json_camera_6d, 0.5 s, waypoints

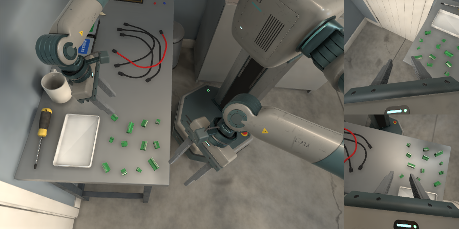R -205 -40 755, 24 43 87, 5 89 -45, 55. L 26 160 645, -49 63 60, -58 -75 32, 64. Camera 784, 12 -46 -88
{"right": {"position": [-0.205, -0.040, 0.755], "rotation": [0.969, -0.152, -0.196, 0.049, 0.892, -0.449], "gripper": 0.055}, "left": {"position": [0.026, 0.160, 0.645], "rotation": [-0.651, 0.196, -0.733, -0.583, -0.748, 0.318], "gripper": 0.064}}

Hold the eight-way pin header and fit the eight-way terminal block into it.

{"right": {"position": [-0.175, 0.025, 0.796], "rotation": [0.906, -0.044, -0.421, -0.178, 0.863, -0.473], "gripper": 0.052}, "left": {"position": [-0.043, 0.142, 0.752], "rotation": [-0.458, -0.007, -0.889, -0.588, -0.748, 0.309], "gripper": 0.052}}
